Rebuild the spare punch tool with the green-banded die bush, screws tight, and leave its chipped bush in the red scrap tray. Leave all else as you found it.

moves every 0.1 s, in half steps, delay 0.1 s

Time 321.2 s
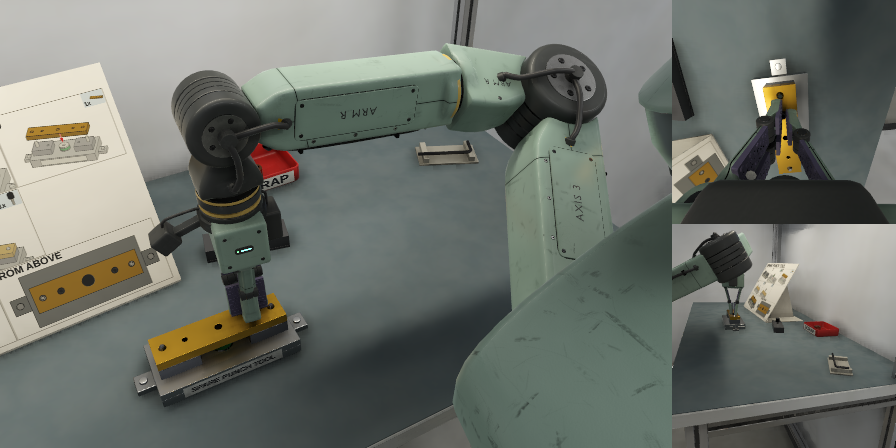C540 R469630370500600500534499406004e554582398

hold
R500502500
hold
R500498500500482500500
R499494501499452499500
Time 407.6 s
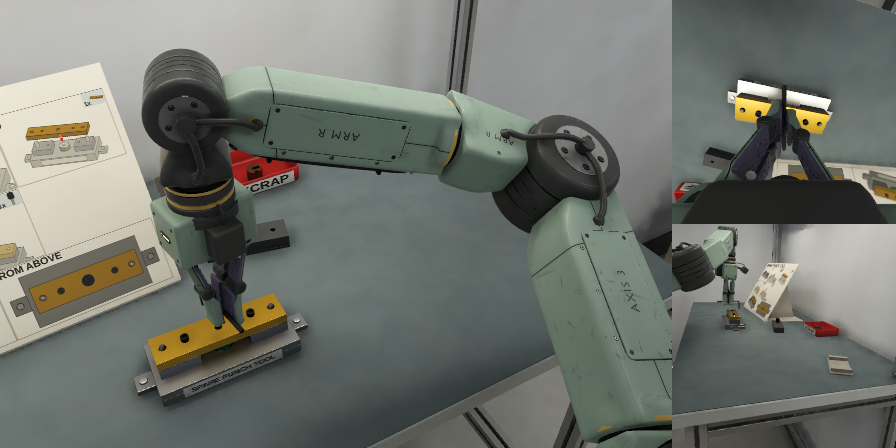C540 R463622362498600496428496430003e550589373

R476502519500390500500e470502496
R478500517501390501500e476492493
R476500516501392501500e474498495
R476500519500394500500e472494492
R476502519500390500500e474492492
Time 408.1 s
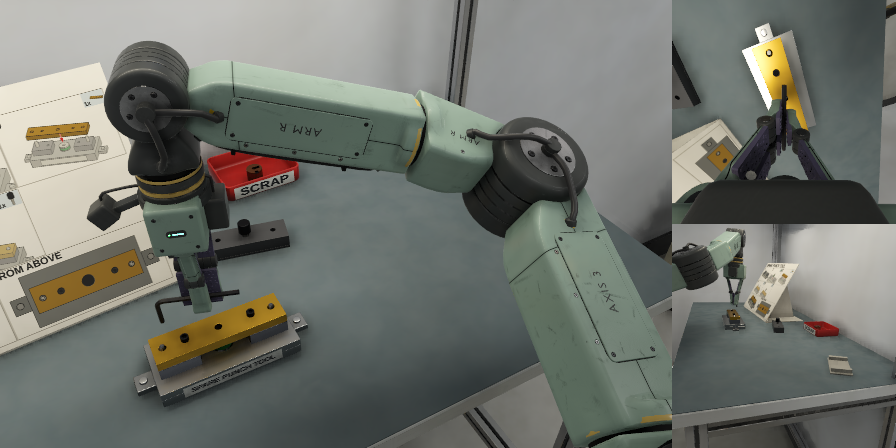C540 R456623367502600496523496403003e542589372

R478500517501392501500
R476500519501390501500e473508496
R476502519500390500500e476494491
R476500519500392500500e477494492
R476498516500394500500
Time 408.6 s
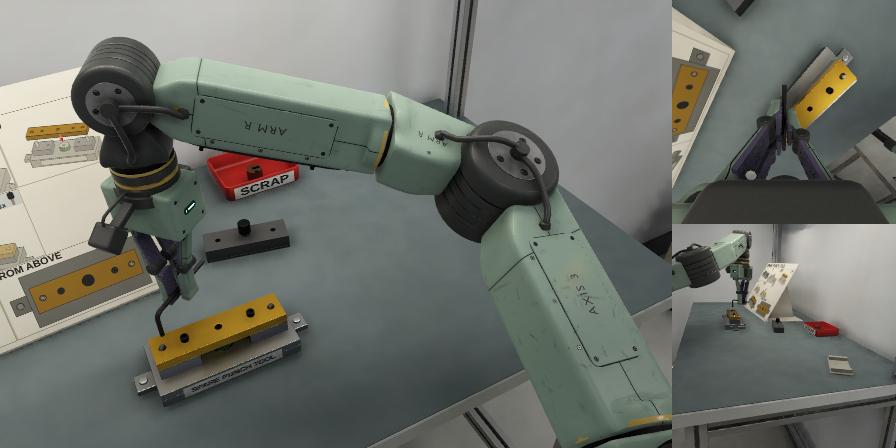C540 R449623373504600500598496479003e533588369

R479500516500406500500
R485502510500430500500
R493502507500462500500
R497500503501484501500
hold
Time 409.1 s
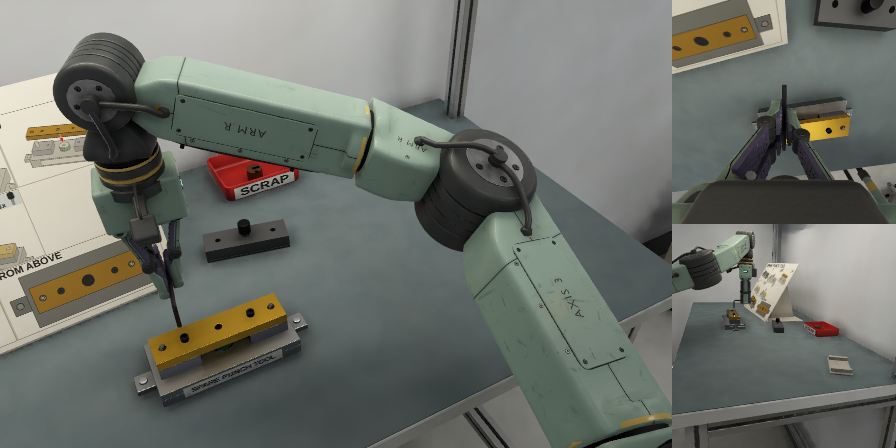C540 R446623375503600501595497532003e529590369

R500500500500500500500
hold
hold
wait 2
R501500499
R501502496
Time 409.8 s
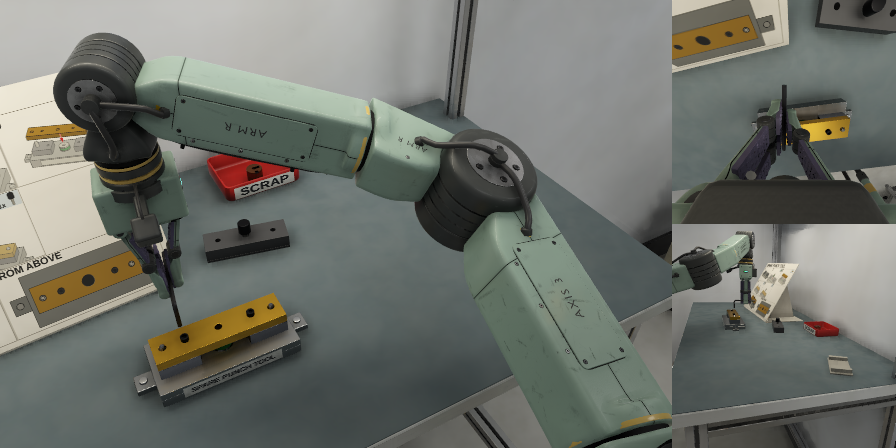C540 R446623375503600502595497532003e530591369

R503504491
R505506489e510488498
R505508491e511482497
R504508496e510486498
R501508499
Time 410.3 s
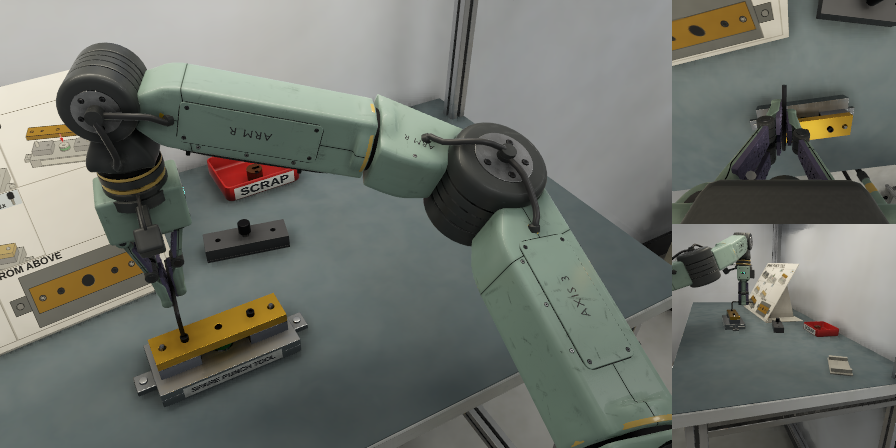C540 R447625373503600502595496532003e531589369

R500508497
hold
R500504500
hold
hold
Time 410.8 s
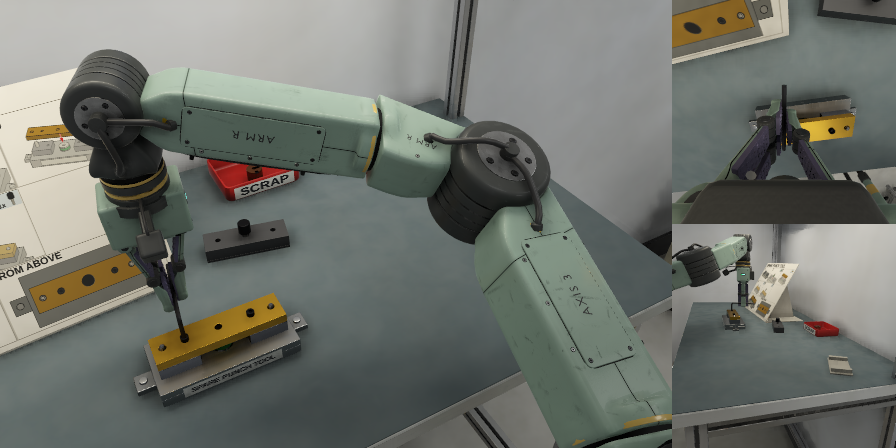C540 R447626373503600502595497532003e532588369

R500502500501498499500
hold
hold
R500502500500500500500
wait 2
R504502501500508500500
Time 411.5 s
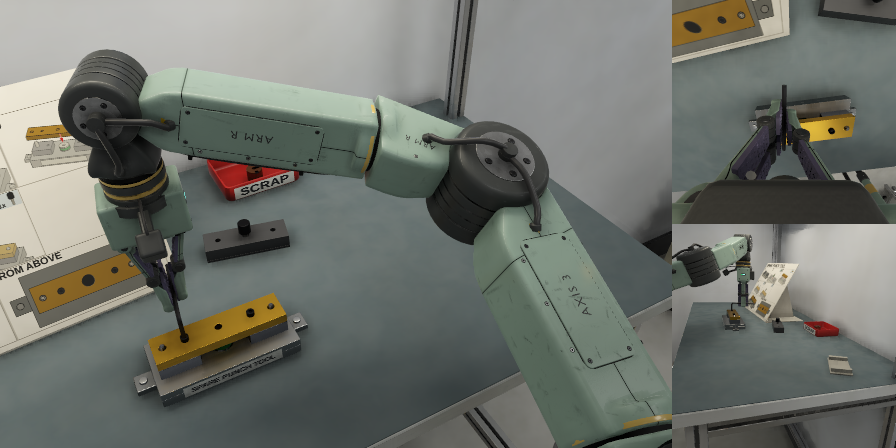C540 R447626373503600502594496533003e532588369

R509502503500518500500
R517502502500536500500
R523502502501554499500
R530502501501568499500
R534502496500576500500
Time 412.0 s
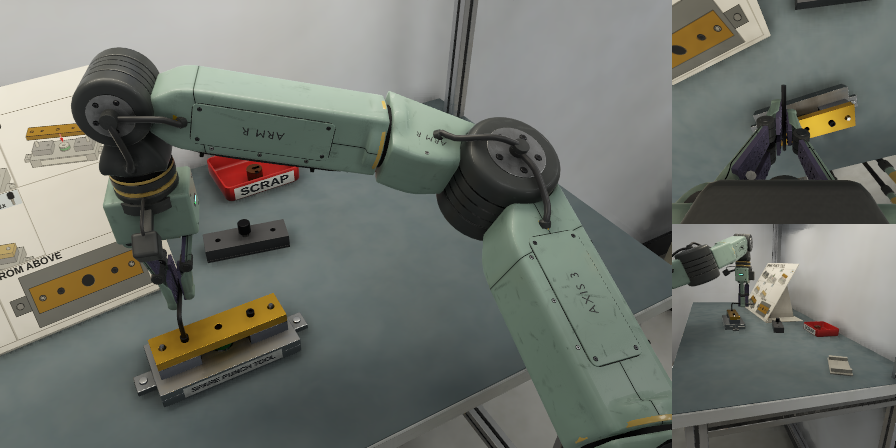C540 R450626374503600501600497509004e535587370

R537502491499578499500
R535504486497578497500
R534504482497580497500
R532504478497580497500
R529504472497582497500
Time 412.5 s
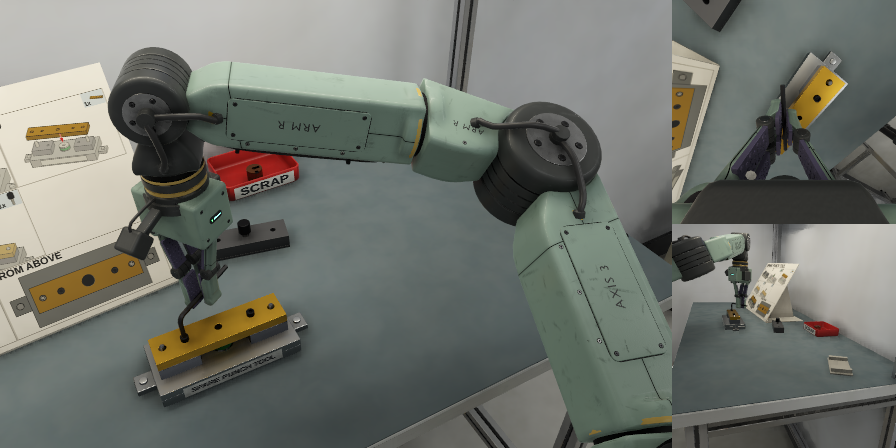C540 R457626372502600499584498445004e544583370

R525504468497578497500e527490498
R522504466497576497500e520502502
R518504467496568499500e518498501
R512504473496550499500e513500501
R508504477496532499500e506506503
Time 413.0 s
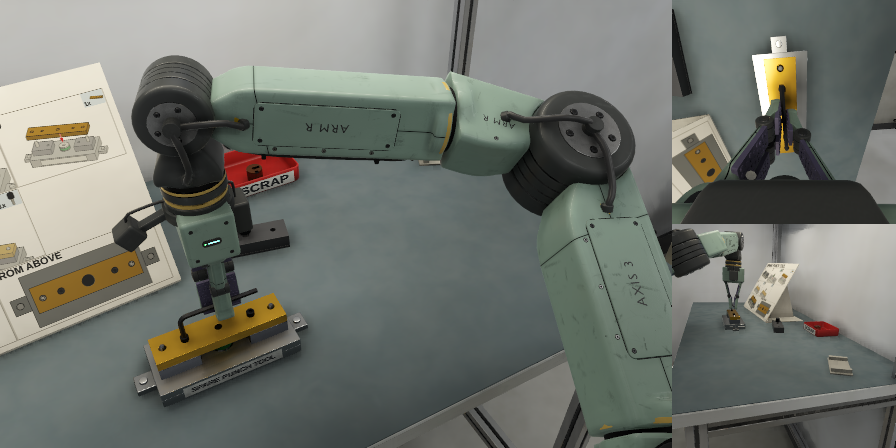C540 R462626366501600498532498405006e551580369

R507504481496518499500e503508503
Re501502501
hold
hold
hold
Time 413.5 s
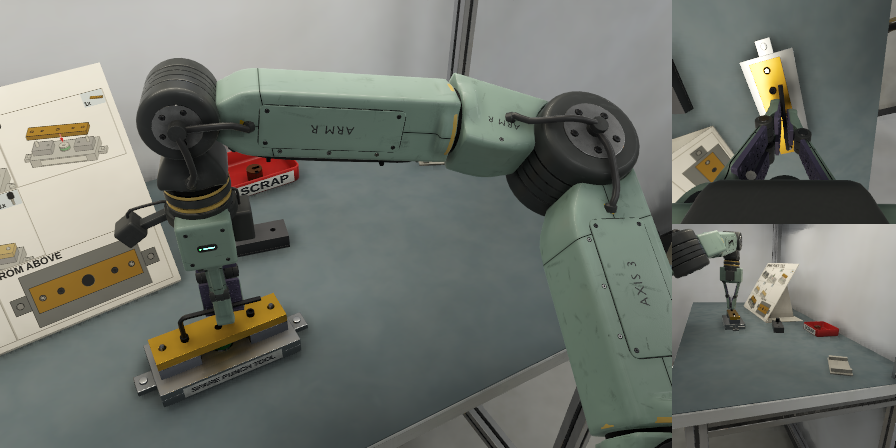C540 R463626365501600497521497402006e551581369

R503502491499494499500
R501504496497482500500
R500506503494474506500
R500508508493472513500
R500508508495480514500
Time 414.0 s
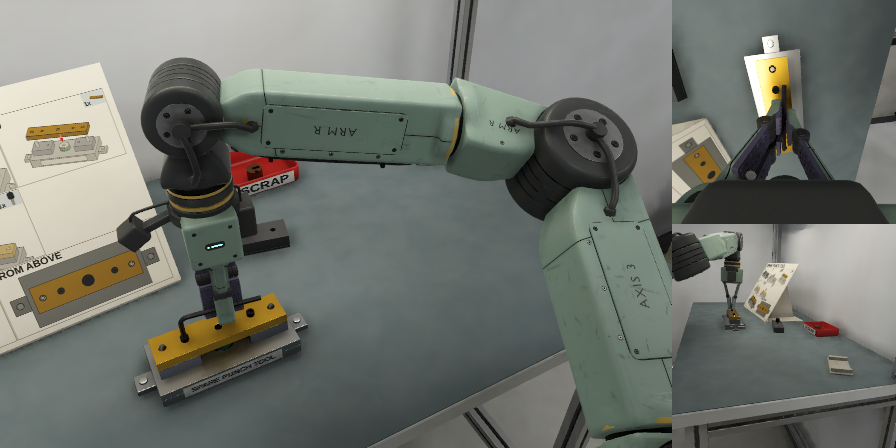C540 R463626366499600495536496407003e551583370

R502506504496492510510
R501504501497498506508
R500502500499498501500
hold
R500500500
